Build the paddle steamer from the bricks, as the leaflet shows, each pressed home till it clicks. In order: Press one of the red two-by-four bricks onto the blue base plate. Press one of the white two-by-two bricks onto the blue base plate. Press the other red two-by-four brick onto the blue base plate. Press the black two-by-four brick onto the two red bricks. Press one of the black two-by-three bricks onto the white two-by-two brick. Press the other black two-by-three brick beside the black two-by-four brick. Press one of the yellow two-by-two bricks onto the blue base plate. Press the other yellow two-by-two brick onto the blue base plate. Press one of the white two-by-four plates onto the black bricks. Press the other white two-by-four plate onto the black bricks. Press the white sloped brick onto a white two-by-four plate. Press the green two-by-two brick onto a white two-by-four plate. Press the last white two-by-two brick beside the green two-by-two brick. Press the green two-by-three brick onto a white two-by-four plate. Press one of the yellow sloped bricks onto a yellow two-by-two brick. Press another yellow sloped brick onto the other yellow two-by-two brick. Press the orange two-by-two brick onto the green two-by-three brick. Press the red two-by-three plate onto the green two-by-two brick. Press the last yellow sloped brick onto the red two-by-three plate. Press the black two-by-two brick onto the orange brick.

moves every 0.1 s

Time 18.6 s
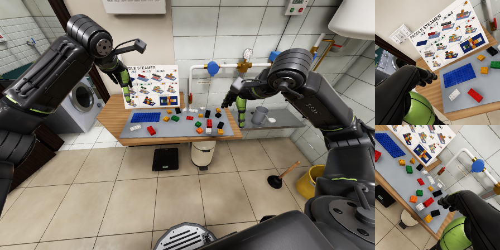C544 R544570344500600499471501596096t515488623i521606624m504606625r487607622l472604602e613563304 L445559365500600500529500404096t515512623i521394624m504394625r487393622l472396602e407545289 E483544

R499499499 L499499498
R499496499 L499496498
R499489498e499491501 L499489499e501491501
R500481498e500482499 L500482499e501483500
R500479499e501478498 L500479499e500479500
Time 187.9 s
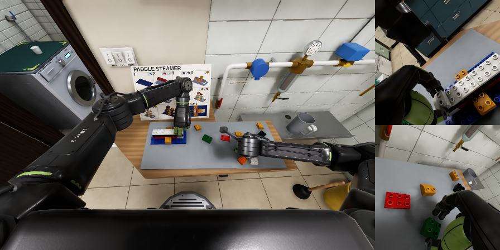C553 R567639322500600500568500574041t515519624i524575625m506575625r490540566l479539560e620573280 L492630343500600501506499600025t517473624i523432625m507433625r490457556l478458551e446567317 E500554

R499506498 L499500501500497500500t501467487m499516494
R499503499 L499501500500497500500
L499502499500498500500
L499505499
L499509499
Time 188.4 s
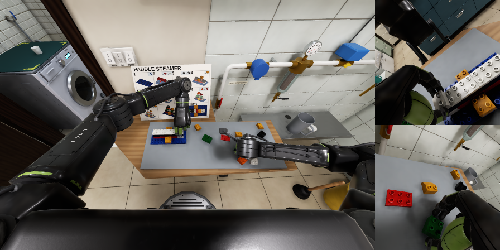C553 R567641322500600500567500574041t515519624i524575625m506575625r490540566l479539560e620574280 L492631343499600500502500600025t516473624i523432625m507433625r490457556l478458551e446568317 E500554

L499512499
L499513499
L499514499
L499513499
L499508499
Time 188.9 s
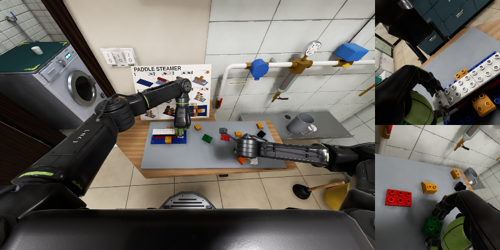C553 R567641323500600500567500574041t515519624i524575625m506575625r490540566l479539560e620574281 L492632344500600500502500600025t516473624i523433625m507433625r490457556l478458551e447569317 E500554

L499505499
L499504499
hold
hold
R499498499t500512500i500489500m500489500 L499503499t501482495i499509498m499509497
L499502499t500499500i500500501m500501500
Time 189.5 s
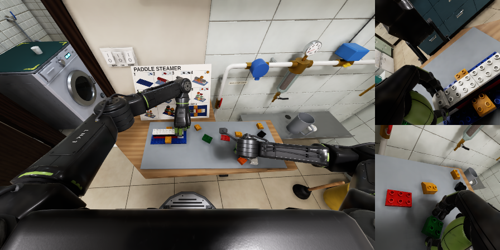C553 R567641323500600500567500574040t515520624i524574625m506575625r490540566l479539560e620574280 L492632343499600500502500600025t515473624i523432625m507433625r490457556l478458551e447569317 E500554

Ri500489500m500489500 L499501499t500502500i500498500m500498500
Rt501507498i499498499m500499499r500500499 L499498499t500504500i500496500m500496500
R499499499t502520493i498493497m500494496r500500497l500500498 L499490499t500508500i500492500m500493500r500501502l500501501
R499498499t503532487i498487495m499488493l500500497 L498481498500498500500i500492500m500493500r500504504l500501503
R498491499i498485495m499486494r500500497 L490478497500491500500t500504500i500498500m500497500r500501505e481490502
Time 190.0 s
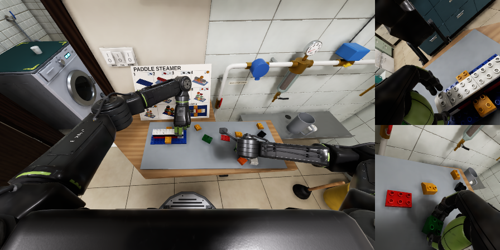C553 R567640322500600500567500574026t516527624i523569625m506569625r490540565l479539558e620574280 L492629343499600500502500600039t515480624i524426625m507427625r490458557l478459552e445567317 E500554

R495483500500499499500t503530489i498482495m499483494r500500497l501500497 L481479496500483500500r500501503l501501506
R485475502500496499500r500500497e496492512 L475485495501475499500t500499500r500499504
R476471504500493500500t503530488m500484494r500500497l501501498 L473492494501470499500r500500504l500500503
R467472507500490500500r500500497l500500498 L472496494500468499500l500500502
R461476509500489500500 L473498495499468499500r500500502
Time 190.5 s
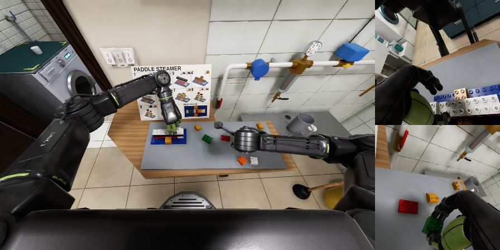C553 R558629324500600500560500580025t515528624i523568625m506568625r490540560l479540554e617571287 L480622341500600501456499590041t515481624i523425625m507425625r490459564l478460558e421567312 E500554

R457481510500488500500r500501497l500500498 L474499495500467500500e455502479
R456485510500488500500e470500530 L475499495500467500500r500501501l501501501e456500476
R455489509500487500500e469499529 L476499495500467499500r500501501e458499473
R455491509500487500500r500501499l500501499 L476499495500467499500
R455492510500487500500 L476499495500466500500
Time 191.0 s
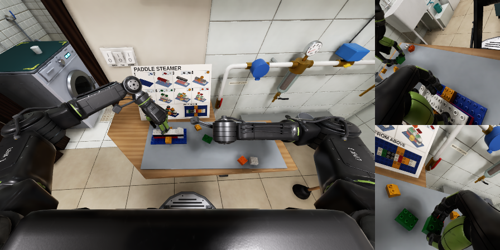C553 R535621330500600500540500592025t515528624i523568625m506568625r490541557l479540552e601572302 L467621339500600500412500548041t515481624i523425625m507425625r490460566l479461560e398567298 E500554

R455493510500487500500 L477499495501466500500
R456495510501487500500t502531488r499502499l500501499e468496519 L477499495501467500500
R456496510501487501500 L477499495500467500500
R456496510500487501500 L477499495500467499500
R455497510500487500500 L477499495500467499500
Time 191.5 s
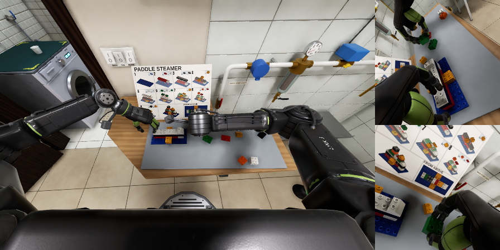C553 R510619336500600500516500599025t515528624i523568625m506568625r490543556l478541551e583571312 L454621337500600500401500486041t515481624i523425625m507425625r490460566l479461560e382564280 E500554

R455497510500488500500 L477499495500467500500
R455498510501489501500e465497509 L476499494500467500500
R458500510501491501500e466497507 L475499495501467500500
R464503508500493501500e470500504 L475499495501468500500
R479508505e481503501 L476499494500470500500
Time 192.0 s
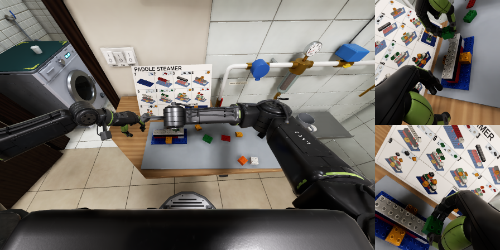C553 R487619342500600500497500600025t515528624i523568625m506568625r490543556l478541551e565570316 L441622334499600501427500432041t515481624i523425625m507425625r490460566l479461560e373558264 E500554

R493510502501499500500 L477500495500474500500
R500507500 L483503496500483500500
L489505497500492500500
hold
R501499499
